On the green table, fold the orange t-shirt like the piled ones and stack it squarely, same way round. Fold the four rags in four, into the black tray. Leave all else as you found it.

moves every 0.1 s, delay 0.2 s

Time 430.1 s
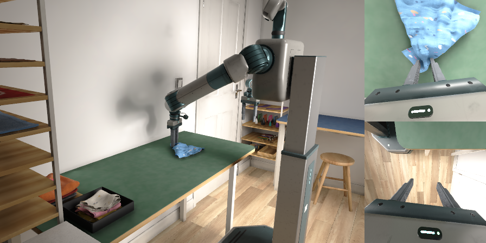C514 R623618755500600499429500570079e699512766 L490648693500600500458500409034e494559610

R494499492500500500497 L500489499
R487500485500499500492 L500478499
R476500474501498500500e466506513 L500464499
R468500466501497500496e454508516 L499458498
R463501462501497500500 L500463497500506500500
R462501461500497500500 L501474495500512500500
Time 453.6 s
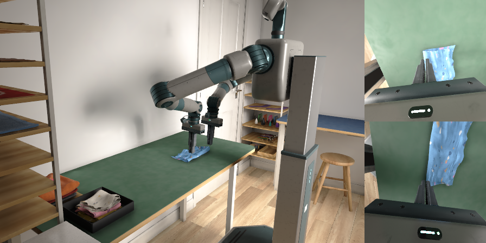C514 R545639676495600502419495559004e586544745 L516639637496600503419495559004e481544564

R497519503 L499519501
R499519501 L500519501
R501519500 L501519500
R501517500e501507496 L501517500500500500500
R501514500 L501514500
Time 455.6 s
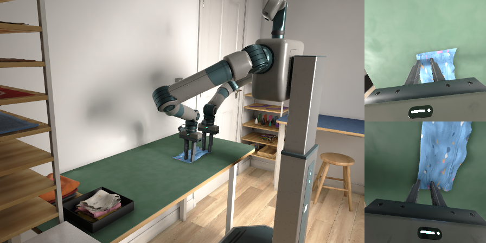C514 R541651679497600502419496559045e587549742 L512651639497600503420496559044e483549566

R490500507 L490500507500500500500
R491500507500500500514 L491500506500500500514
R490500507 L491500507500500500500
R491500507500500500514 L491500507500500500514
R490500507 L490500507
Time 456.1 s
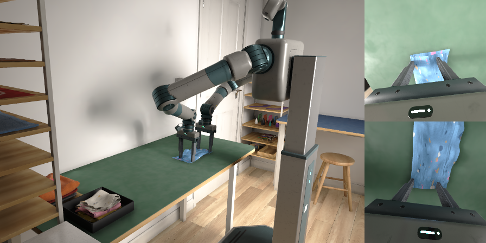C514 R538651682498600501419497559076e586548742 L509651641498600502420497559075e482549568

R491500507500500500514 L491500507500500500514
R490500507 L491500507
R491500506500500501514 L491500507500500500514
R490499507500500501500 L491500507
R491499506 L491500506
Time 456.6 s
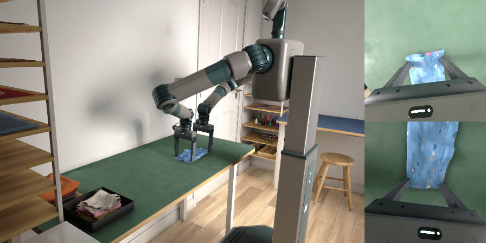C514 R534651684498600501419498559116e585547742 L505651644498600501419498559116e482548570

R493499505 L494500505
R496500503
hold
hold
hold
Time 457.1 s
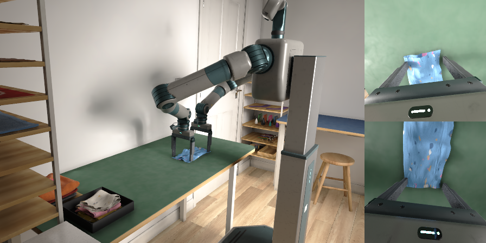C514 R531651686498600501419498559118e585547742 L503651646499600501419499559118e482547572

R501491501500500500497 L500491500500500501497
R501481501 L500483500
R501470501500500500492 L500474500500498501494e494486498
R502464500500500500490 L501470500500496500487e493483497
R506464503 L502472500500490500500
R510468506499500500497 L502478499500484499494
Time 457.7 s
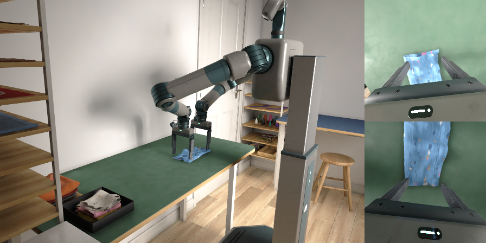C514 R531646686498600501419498559105e584544743 L502647646498600501419498559101e481546571

R517474511 L502483499500479499500
R523477516499500499496e516482522 L502487498500477499494
R529480520 L502489497500476499500
R534482524500500499497 L502490497500476499494
R537484526 L502491497499476499500
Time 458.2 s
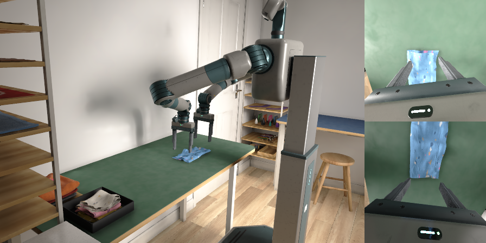C514 R536635690498600500419499559098e588537749 L503639646499600501408499539090e480542569

R540486527500500499496 L503493497499476499494
R540486528 L502494497499476500500
R540487528499500499500 L502496497500476500495
R538488526499501499500e537486524 L501497498500476500500
R536488525499501499497 L501498498500476500496
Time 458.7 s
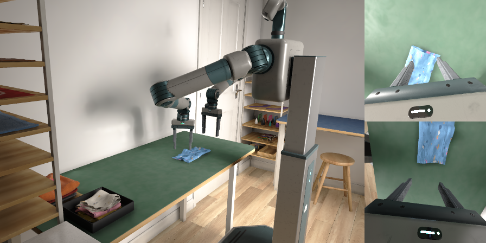C514 R550629699499600500419499559091e600532760 L503636644500600500400500508072e480544567

R535488523500502499500 L500499499500476499500
R534488523500503500500 L500500498500476499497
R535489523 L500500499500476500500e502504498
R535489523500503500496 L501500499500477500496
R535489523500503499500 L501500500500477500500
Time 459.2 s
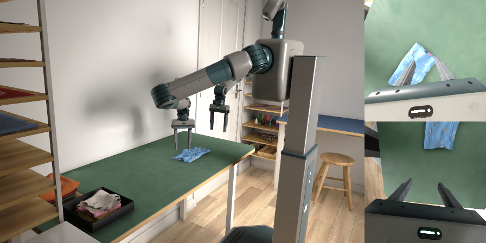C514 R563624709499600499420500561088e614527768 L503636644501600500403501476066e481546565

R535490523500503499500 L501501499500476500496
R535490523500503499500 L500502499500476500500
R536491523500503500500e544488511 L500503498501476500497
R536491524500504500500e546487510 L500504499501476500500
R536492523500504500496e546488508 L501505498501477500497
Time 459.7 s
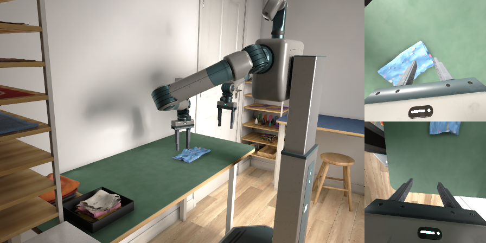C514 R577621717500600499423501564084e631523774 L503637644501600500415501447055e482548564

R534493521e543489506 L501505499500478500500
R530495519501503500500 L500504499500481500500
R525496515 L500504499500485500500
R519497511 L500504499500488500500
R512498507
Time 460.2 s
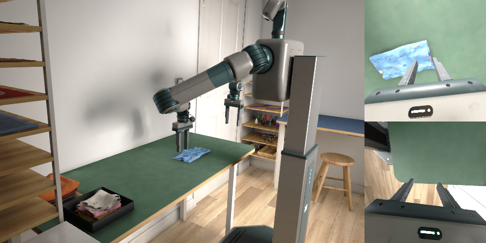C514 R590618726499600499426500567080e649518776 L503639643501600501434501425052e484551562

hold
R503499501
hold
hold
hold
hold
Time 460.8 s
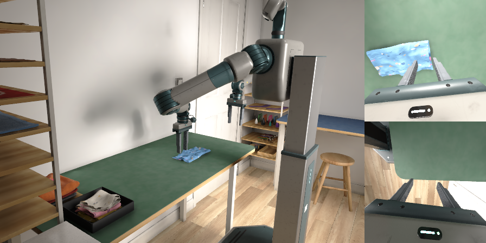C514 R594618728499600500426500567080e656517777 L503640643501600501441501420052e485552562

hold
R500499498 L500499498
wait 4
L501503498
L501507497500500500497
L501513496
